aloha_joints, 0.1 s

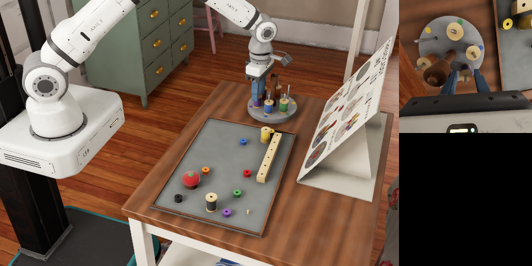R joints -37 45 84 0 51 46, 558 373 847, 0 0 -100, -17 -99 0, 37. Torso joints 451. Base. Camera 842 -811 1595, -31 74 -60, 93 36 -3
[-0.637, 0.791, 1.465, 0.004, 0.890, 0.807, 0.33, 0.451, 0.000, 0.000, 0.000]

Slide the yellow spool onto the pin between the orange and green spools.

[-0.628, 0.734, 1.451, 0.002, 0.958, 0.798, 0.38, 0.451, 0.000, 0.000, 0.001]
